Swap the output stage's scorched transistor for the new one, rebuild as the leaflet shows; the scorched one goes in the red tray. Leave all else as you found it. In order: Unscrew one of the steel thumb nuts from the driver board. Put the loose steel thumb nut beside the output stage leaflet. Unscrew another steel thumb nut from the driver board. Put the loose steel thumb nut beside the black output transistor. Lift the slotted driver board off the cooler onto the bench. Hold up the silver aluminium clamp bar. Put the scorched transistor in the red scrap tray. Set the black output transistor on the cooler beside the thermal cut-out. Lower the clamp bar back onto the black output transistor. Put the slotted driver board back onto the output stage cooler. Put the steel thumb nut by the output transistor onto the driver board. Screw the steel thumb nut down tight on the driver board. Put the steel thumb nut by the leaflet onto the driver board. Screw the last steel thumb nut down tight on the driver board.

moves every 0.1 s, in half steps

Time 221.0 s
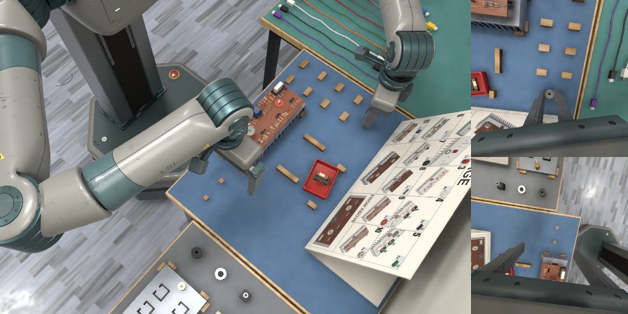C567 R497703328500600500423500564128e422645289 L586725372500600500542500591023e576657457

L499460502
L499444502
L499438502
L499436502
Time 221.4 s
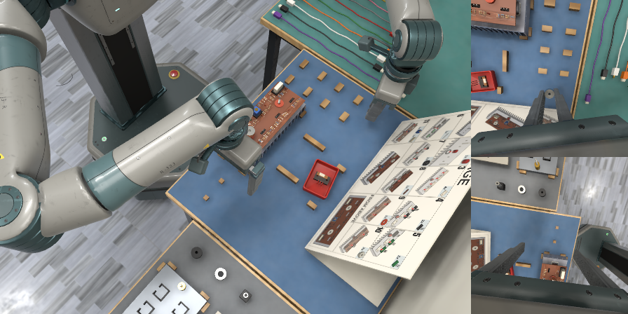C567 R497703328500600500423500564128e422645289 L586716372500600500542500591023e576654457

L496434502500498500500
L487430503500490500500
L472428503500482500500e501462496
L437434507500472500500e500466500
